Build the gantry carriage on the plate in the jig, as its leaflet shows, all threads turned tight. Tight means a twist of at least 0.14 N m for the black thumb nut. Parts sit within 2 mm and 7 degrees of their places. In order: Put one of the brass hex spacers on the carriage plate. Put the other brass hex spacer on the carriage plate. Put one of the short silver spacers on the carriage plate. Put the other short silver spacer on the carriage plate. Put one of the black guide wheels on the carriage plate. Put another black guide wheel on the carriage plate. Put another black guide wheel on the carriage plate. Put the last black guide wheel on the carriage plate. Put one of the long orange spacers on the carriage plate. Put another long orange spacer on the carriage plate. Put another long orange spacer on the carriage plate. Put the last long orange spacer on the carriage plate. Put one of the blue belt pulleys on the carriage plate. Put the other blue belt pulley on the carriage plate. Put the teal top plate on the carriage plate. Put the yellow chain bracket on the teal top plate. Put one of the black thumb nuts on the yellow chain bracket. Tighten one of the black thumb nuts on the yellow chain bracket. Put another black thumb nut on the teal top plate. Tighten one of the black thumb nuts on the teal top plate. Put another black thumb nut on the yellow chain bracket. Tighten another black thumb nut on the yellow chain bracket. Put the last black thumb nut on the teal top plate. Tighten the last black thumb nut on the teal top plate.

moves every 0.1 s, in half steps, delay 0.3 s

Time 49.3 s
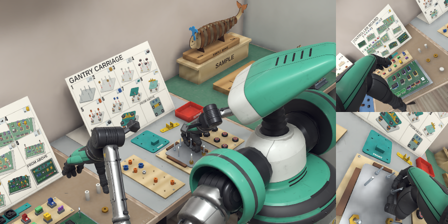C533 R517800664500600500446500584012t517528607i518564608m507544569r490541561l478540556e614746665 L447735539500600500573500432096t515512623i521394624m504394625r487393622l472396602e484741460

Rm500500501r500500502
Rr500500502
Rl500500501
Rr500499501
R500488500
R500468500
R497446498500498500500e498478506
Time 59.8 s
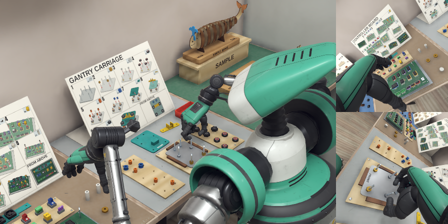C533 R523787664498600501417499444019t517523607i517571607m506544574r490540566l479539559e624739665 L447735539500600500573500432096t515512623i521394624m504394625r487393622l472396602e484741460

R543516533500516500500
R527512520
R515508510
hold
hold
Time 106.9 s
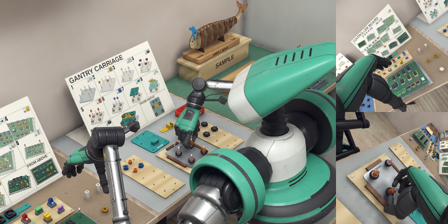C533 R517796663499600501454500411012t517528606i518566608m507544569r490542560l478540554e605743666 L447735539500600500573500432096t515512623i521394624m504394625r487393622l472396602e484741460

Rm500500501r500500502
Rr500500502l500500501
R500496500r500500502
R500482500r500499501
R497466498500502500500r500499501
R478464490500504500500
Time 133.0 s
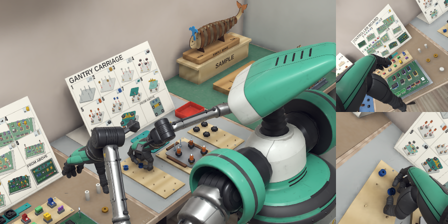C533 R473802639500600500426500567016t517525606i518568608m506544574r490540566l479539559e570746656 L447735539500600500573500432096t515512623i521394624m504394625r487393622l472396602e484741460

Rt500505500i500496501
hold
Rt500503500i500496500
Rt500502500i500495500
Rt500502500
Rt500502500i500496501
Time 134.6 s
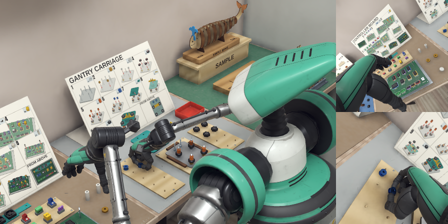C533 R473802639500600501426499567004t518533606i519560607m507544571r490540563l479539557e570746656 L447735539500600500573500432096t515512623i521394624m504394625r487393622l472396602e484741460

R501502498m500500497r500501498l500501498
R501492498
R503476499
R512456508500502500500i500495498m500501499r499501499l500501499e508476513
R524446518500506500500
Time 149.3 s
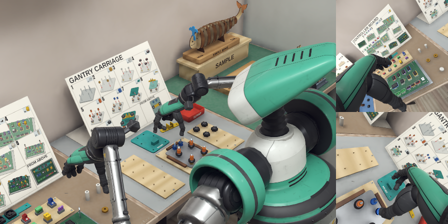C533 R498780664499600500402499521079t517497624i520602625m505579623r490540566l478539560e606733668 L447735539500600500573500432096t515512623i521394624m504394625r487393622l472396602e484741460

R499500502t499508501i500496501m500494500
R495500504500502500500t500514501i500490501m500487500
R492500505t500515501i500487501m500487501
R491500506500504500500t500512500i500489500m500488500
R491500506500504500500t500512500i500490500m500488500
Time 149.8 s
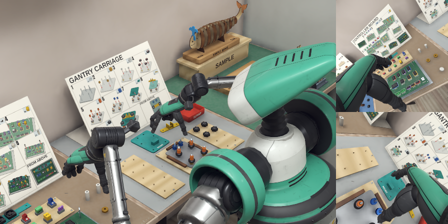C533 R497780665499600501402499521096t515490624i524604625m506604625r490540566l478539560e606733668 L447735539500600500573500432096t515512623i521394624m504394625r487393622l472396602e484741460

R491500506500504500500t500514500i500490500m500488500
R491500506500506500500t500513500i500490500m500488500
R490502508502510501500t500510500i500489500m500488500
R487504508502512501500t500509500i500489500m500488500
R486506510500514500500t500507500i500488500m500495500
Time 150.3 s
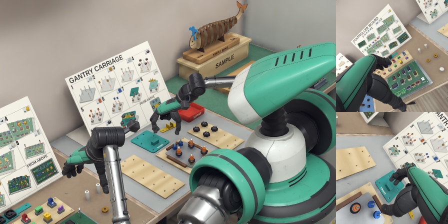C533 R495781666499600500403499525057t515512624i524585626m506582625r490540566l478539560e604734668 L447735539500600500573500432096t515512623i521394624m504394625r487393622l472396602e484741460

R486506510500516500500t500503500i500493500m500496500
R486506510500518500500t500499500i500498500m500499500
R485506512500518500500t500504499i500497499m500496499r500500499l501500499
R486508510500516500500t500500499i500498500m500499500r500501500l501500500
R487508508500516500500t500504499i500496499m500498499r500500499l500500499
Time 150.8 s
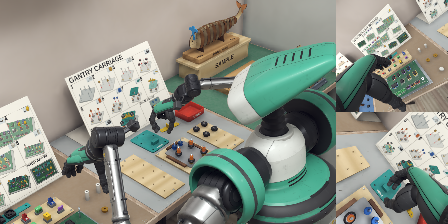C533 R492782669499600501407499536028t515525625i524568626m506568625r490540566l478539560e600735668 L447735539500600500573500432096t515512623i521394624m504394625r487393622l472396602e484741460

R487510508500516500500t500500501i499500500m500501500r500500501l500500501
R487510508501516498500t500500501i500501500
R489510510503516499500
R487510508502516501500
R490510508500514500500l500500499
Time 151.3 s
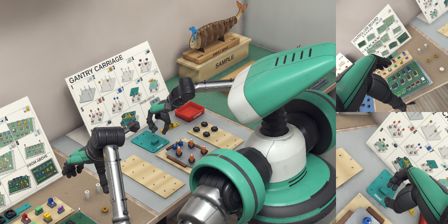C533 R488784671499600500414499550023t515528624i524565625m506566625r490540565l479539559e595736667 L447735539500600500573500432096t515512623i521394624m504394625r487393622l472396602e484741460

R491508506500510500500
R495508504500508500500
R496508502
R499508502500502500500
R499508502500504500500
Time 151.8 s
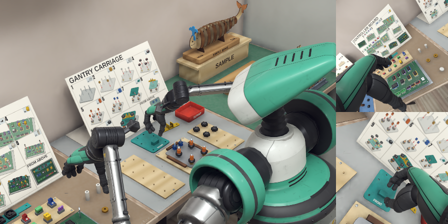C533 R485787674500600501421499561025t515527625i524567625m506567625r490540566l479539560e590737666 L447735539500600500573500432096t515512623i521394624m504394625r487393622l472396602e484741460

R499510502
R499508502500502500500e496496499
hold
hold
hold
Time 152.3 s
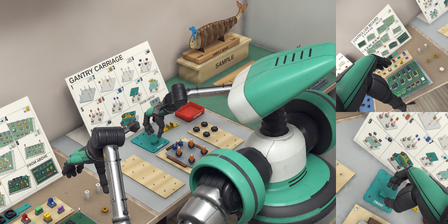C533 R484789674500600500423500564025t515527625i524567625m506567625r490540566l478539559e589738666 L447735539500600500573500432096t515512623i521394624m504394625r487393622l472396602e484741460

R498510499
R498520499
R500528500
R500530500
R501524498
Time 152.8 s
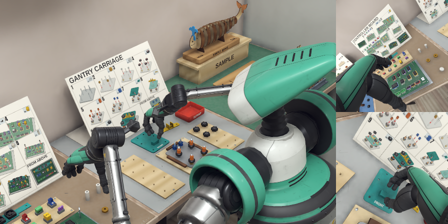C533 R484791675500600501424500565025t515527625i524567625m506567625r490540566l478539559e588738666 L447735539500600500573500432096t515512623i521394624m504394625r487393622l472396602e484741460

R500516500
R500510500
hold
Rt500504500i500497500m500498500
Rt500506500i500495500m500496500
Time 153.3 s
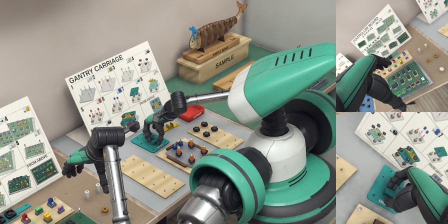C533 R484797675500600500424500565025t515527625i524567625m506567625r490540566l478539559e588741665 L447735539500600500573500432096t515512623i521394624m504394625r487393622l472396602e484741460

Ri500495500m500496500
Rt500506500i500495500m500496500
Rt500506500i500499500m500496501
R502502501t500506499m500495500
Rt501507498i499496499m500498499r500500499
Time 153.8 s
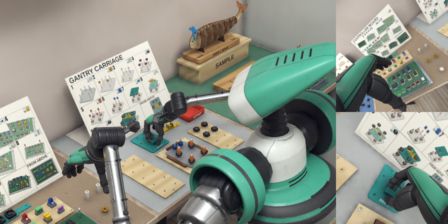C533 R484798674500600500424500565018t515530625i524563626m506563625r490540566l478539559e588741665 L447735538500600500573500432096t515512623i521394624m504394625r487393622l472396602e484741460

Rt502516494i498490497m499493496r500500497l501501498
Rt503525489i498485495m499489494
Rt503527489m499488494r500500497l501501497
Rt503527488i498485494m500487494r500500497
Rr500500497l500500498
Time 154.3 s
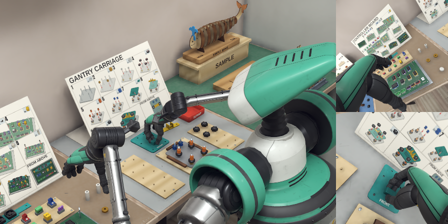C533 R484798674500600500424500565011t515535624i524561626m506561625r490540565l479539558e588741665 L447735538500600500573500432096t515512623i521394624m504394625r487393622l472396602e484741460

Rr500500497l500500498
Rr500500497l500500498
hold
R500496500r500501497l500501498
R500476500
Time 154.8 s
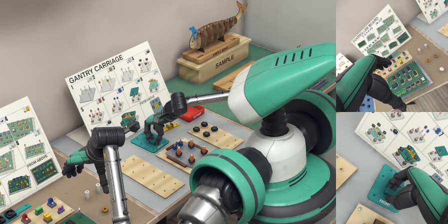C533 R484798675500600501424499565010t515535624i525560625m507561625r490540560l479540555e588741665 L447735538500600500573500432096t515512623i521394624m504394625r487393622l472396602e484741460

R500452500
R509432494m498487494r500501499l500501499
R520424484500502500500e518466509
R539434473500504500500e531468511
R559452460500504500500r499501499l500500499e550480511
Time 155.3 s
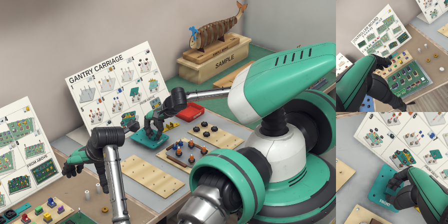C533 R484791674500600500424500565010t515535624i525560625m507561625r490541557l478541552e588739665 L447735539500600500573500432096t515512623i521394624m504394625r487393622l472396602e484741460

R572474451500504500500e558490509
R577490448500504500500e561494506
R578500446498504499500
R576506445
R568510451499504497500
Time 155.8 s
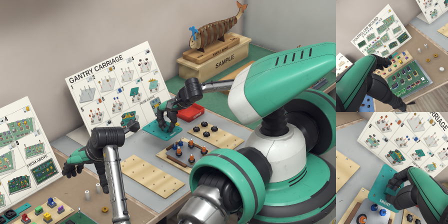C533 R498778665499600501426498567010t515535624i525560625m506561625r490542556l478542551e599733668 L447735539500600500573500432096t515512623i521394624m504394625r487393622l472396602e484741460

R557512461
R540514471
R526512481
R514508490
hold
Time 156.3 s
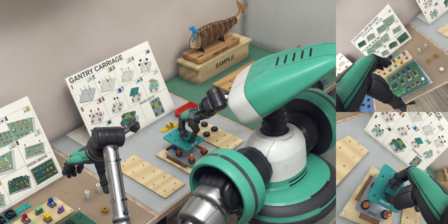C533 R516780652499600501428499569010t515535624i525560625m506561625r490542556l478542551e613733668 L447735539500600500573500432096t515512623i521394624m504394625r487393622l472396602e484741460

hold
hold
R498504499
R498512499499502502500
R500518500
R500520500500502500500t503521492i497489496m500490495r500501500
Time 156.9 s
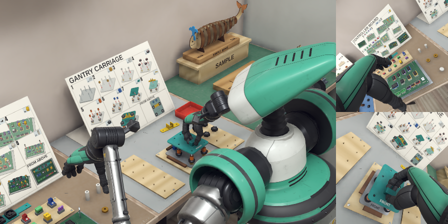C533 R519782650500600501428500569010t515535624i525560625m506561625r490542556l478542551e615734668 L447735539500600500573500432096t515512623i521394624m504394625r487393622l472396602e484741460

R501516498t501508498i499497499m500497499
Rt500501500i500501500m500501500r500499500
Rt500499500i501502500m499502500r500499500
Rt500499500i501502500m500502500
Rt500498500i500502500m500502500
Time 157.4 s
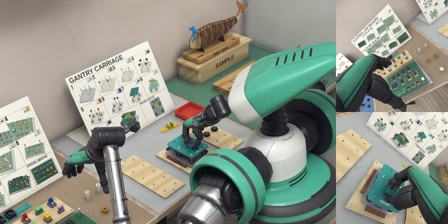C533 R519786650500600500429500570011t514534624i524560625m507560625r490543556l478542551e615736667 L447735539500600500573500432096t515512623i521394624m504394625r487393622l472396602e484741460

Rt500494499i500505500m500505500r500500501l500499501
Rt501495500i499504500m500504500r500498503
Rm500502500r500499506l500499504
Rr500499504l501499503
Rr500500503l501499506
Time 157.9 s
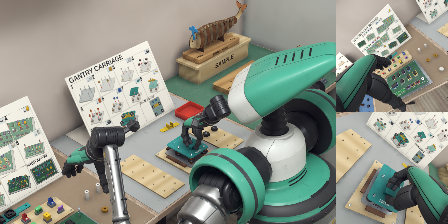C533 R519786650500600500429500570019t514531624i525564625m506565625r490542556l478541551e615736667 L447735539500600500573500432096t515512623i521394624m504394625r487393622l472396602e484741460

Rr500500502
Rr500500502l501499504
Rr500500502l500500502
Rr500500502
R500498500r500500502l500500501
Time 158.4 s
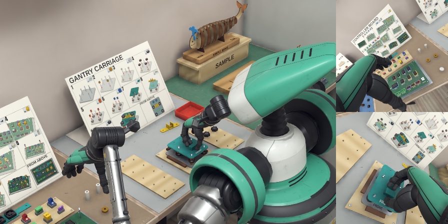C533 R519786650500600500429500570025t515527625i524566625m506567625r490540562l478539557e615736667 L447735539500600500573500432096t515512623i521394624m504394625r487393622l472396602e484741460

R500488500r500500502
R499474502e501486503
R497462508e496478502
R495458516
R491468525
R489482528
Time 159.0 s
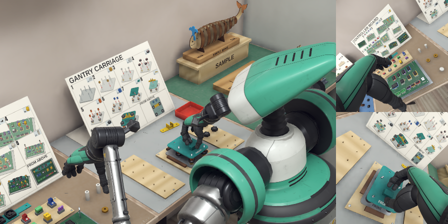C533 R518783650499600500429499570025t515527625i524566625m506567625r490540566l478539560e615734668 L447735539500600500573500432096t515512623i521394624m504394625r487393622l472396602e484741460

R491490521
hold
hold
hold
Rt500499500i500502501m500499500
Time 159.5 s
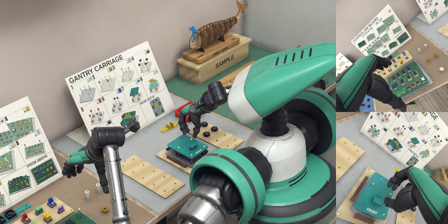C533 R516776656500600500429500570025t515527625i524566625m506567625r490540566l478539560e615731668 L447735539500600500573500432096t515512623i521394624m504394625r487393622l472396602e484741460

Rt500491501i499512502m499493496
Rt500477502i496525502m499481478
Rt501471500i493531498m500479462
Rt500471497i493525496m499486461
Ri495515496m501496474
Rm501500488
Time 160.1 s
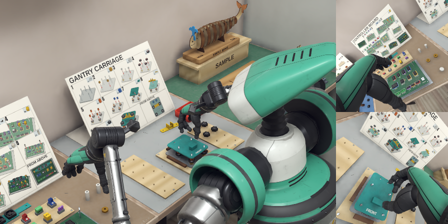C533 R516776656500600500429499570042t515512627i522586628m506551610r490540566l478539560e615731668 L447735539500600500573500432096t515512623i521394624m504394625r487393622l472396602e484741460

Rm501500495
hold
R499500504t500508501i499490502m500500499
R496502514500496500500t500513501i499484502
R491502525500492500500t500515501i500483501
